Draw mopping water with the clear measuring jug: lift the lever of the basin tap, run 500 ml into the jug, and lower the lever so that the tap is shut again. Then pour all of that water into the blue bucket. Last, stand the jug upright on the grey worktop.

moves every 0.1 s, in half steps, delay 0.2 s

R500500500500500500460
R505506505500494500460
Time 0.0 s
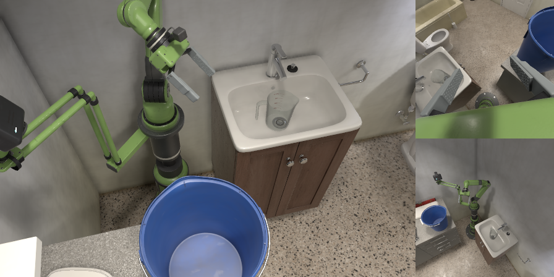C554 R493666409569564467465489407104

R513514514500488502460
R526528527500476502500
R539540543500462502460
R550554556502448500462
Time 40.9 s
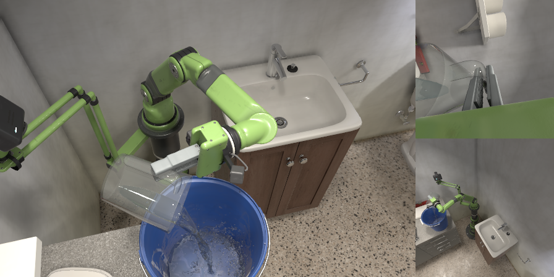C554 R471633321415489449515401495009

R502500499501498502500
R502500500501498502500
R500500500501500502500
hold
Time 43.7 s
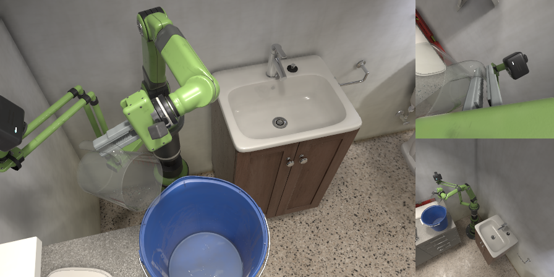C554 R437644342415529456459411522009

R456574569478514464500
R456574569481514462500
R456574567481514462500
R461578556478516464500
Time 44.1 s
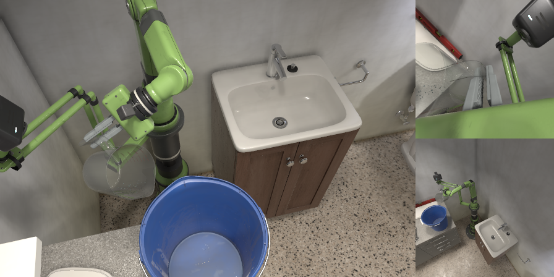C554 R427660357421544458440430540009

R465582539476516465500
R472590514473514466500
R478596490473512468500
R484602475473514468500
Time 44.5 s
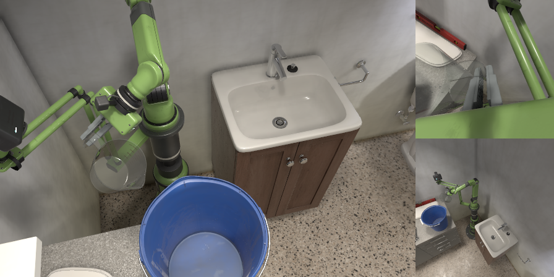C554 R418680367431558457430460559009

R486604467472514470500
R487604462472512470500
R492600457476510473500
R504596450483508479500
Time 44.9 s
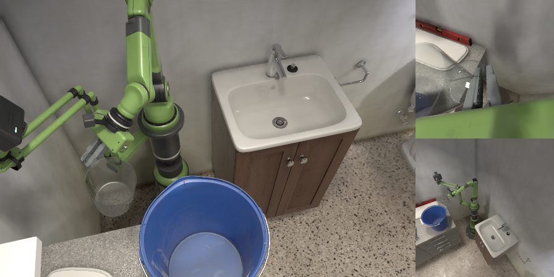C554 R414702361439563451431489572009

R514590444489506487500
R519580441493502494500
R521570441
R519556457
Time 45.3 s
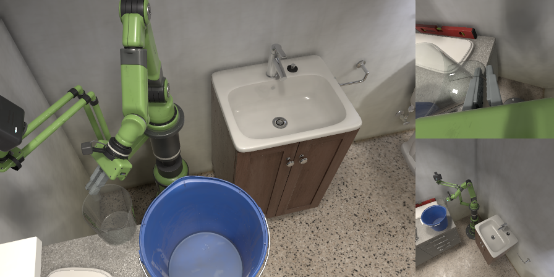C554 R415719352443564449434502575009

R513542474
R507530487
R501522494
R500516498
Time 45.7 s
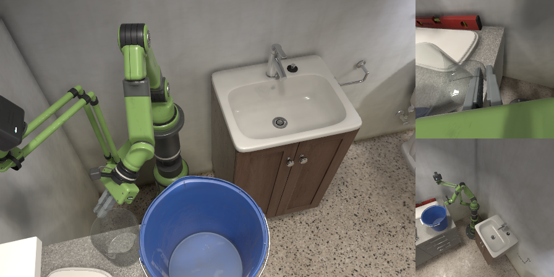C554 R418731344444564448434503575009

R500510500
hold
R500504502500500500500
hold
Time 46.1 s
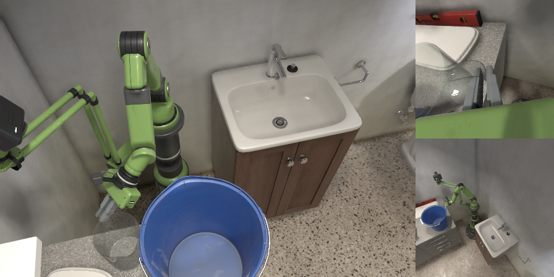C554 R418733344444564447434504575009

hold
R500506500
R500510500
hold
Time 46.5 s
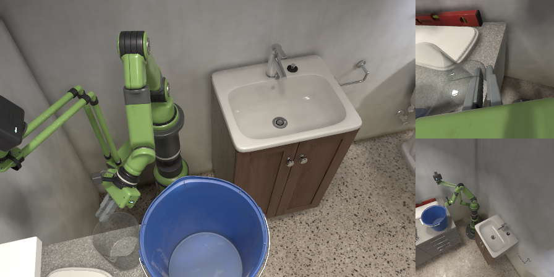C554 R418733344444564447434505575009

hold
R500512500504500501529
hold
hold
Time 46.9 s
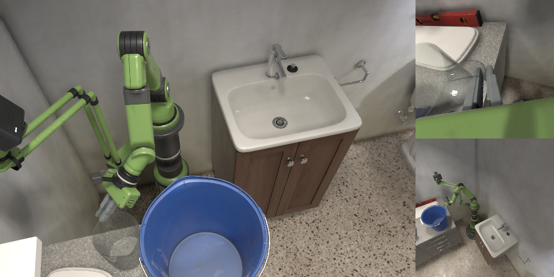C554 R418734344444564447434505575009

hold
R500500500
hold
hold
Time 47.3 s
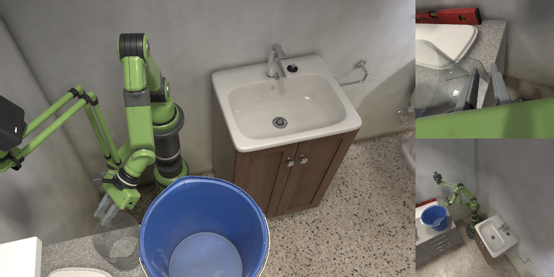C554 R418735344444565448434504575038

hold
hold
R505494505
R512486511
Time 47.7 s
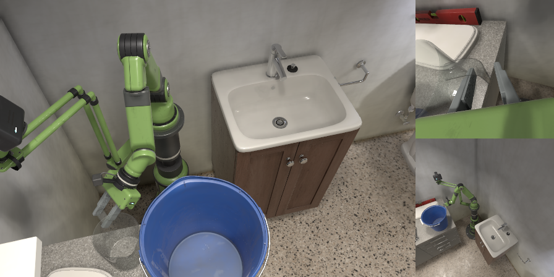C554 R418735344444564448434504575038

R522474520
R530464528
R537452534
R538444536
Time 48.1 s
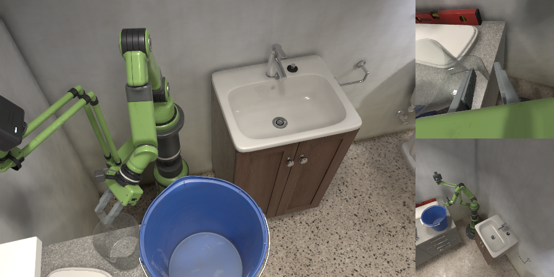C554 R422730348444564448434504575038

R538438536
R535442534500500500500
R527456525
R516470517
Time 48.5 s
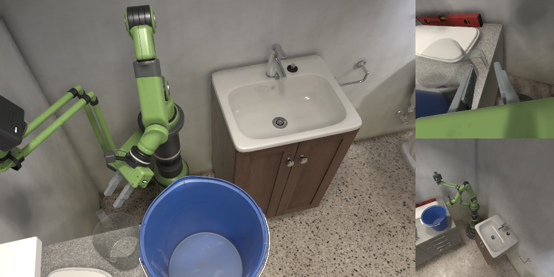C554 R430719355444564448434504575038

R508484508
hold
hold
hold
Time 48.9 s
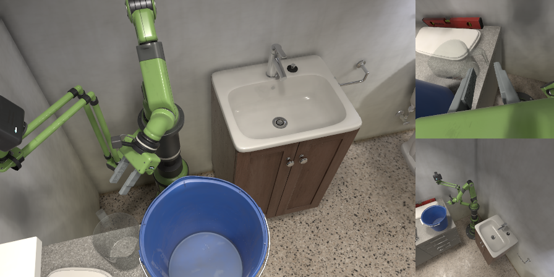C554 R433713358444564448434504575038

hold
hold
hold
hold
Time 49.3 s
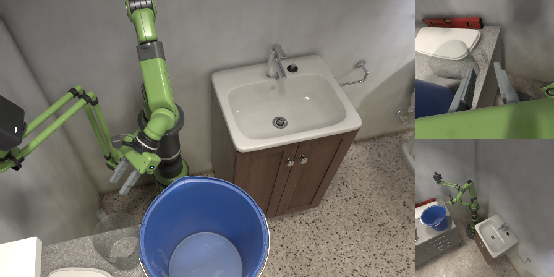C554 R433713358444564448434504575038

hold
hold
hold
hold
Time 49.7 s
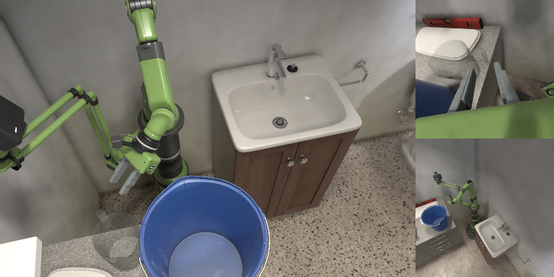C554 R433713358444564448434504575038

hold
hold
hold
hold
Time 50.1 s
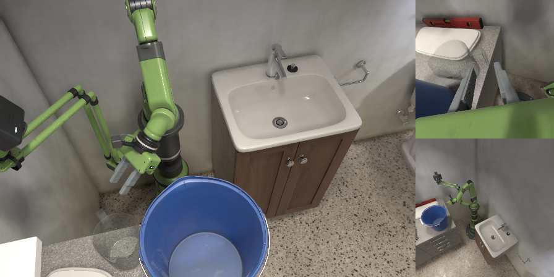C554 R433713358444564448434504575038

hold
hold
hold
hold
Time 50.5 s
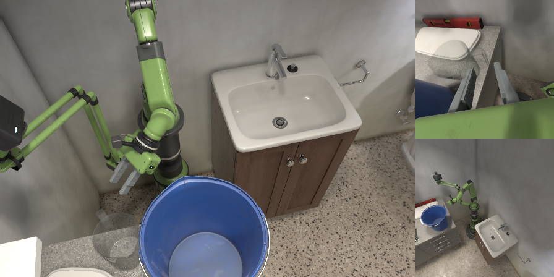C554 R433713358444564448434504575038

done
